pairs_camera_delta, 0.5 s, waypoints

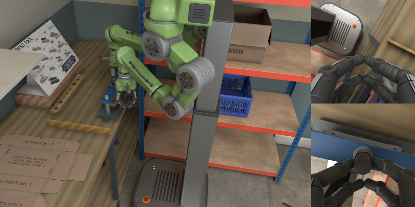R -204 -134 1506, -3 79 61, -9 -61 78, 24, tips 18 -20 147, 18 20 147, -18 8 143, -18 -6 143. L -138 0 1330, -3 79 62, -97 12 -21, 0, tips 18 8 145, 18 -5 146, -18 -6 146, -18 7 146. Base. Camera 985, 3 -79 -62

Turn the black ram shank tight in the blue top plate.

R: position x=-10 y=-9 z=+11 rotation rx=+1.6 ry=-45.2 rz=-35.1 grip=+7 thumb thumb_x=+0 thumb_y=-4 thumb_z=+0 index index_x=+0 index_y=+3 index_z=+0 middle middle_x=+0 middle_y=+12 middle_z=+3 ring ring_x=+0 ring_y=-15 ring_z=+3 | L: position x=+0 y=+0 z=+1 rotation rx=-0.3 ry=+0.1 rz=-0.2 thumb thumb_x=+0 thumb_y=-2 thumb_z=-1 index index_x=+0 index_y=+4 index_z=-2 middle middle_x=+0 middle_y=+4 middle_z=-1 ring ring_x=+0 ring_y=-4 ring_z=-1 | base forward=+0 left=+0 turn_left=+0.0
